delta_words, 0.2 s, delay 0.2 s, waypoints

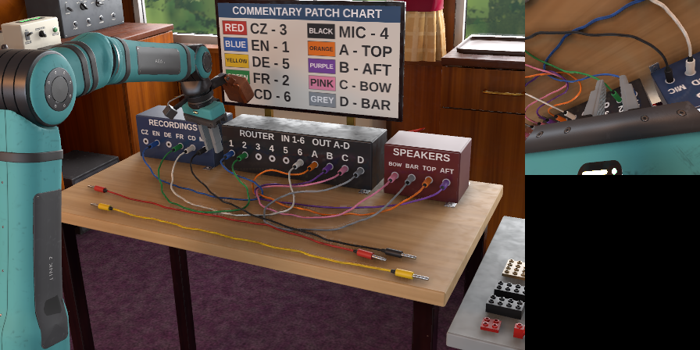R -150 545 1606, 16 97 16, -70 0 71, 24. Camera 648, -2 36 93, 100 5 0

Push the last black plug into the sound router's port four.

R right 90 near 90 cw 20
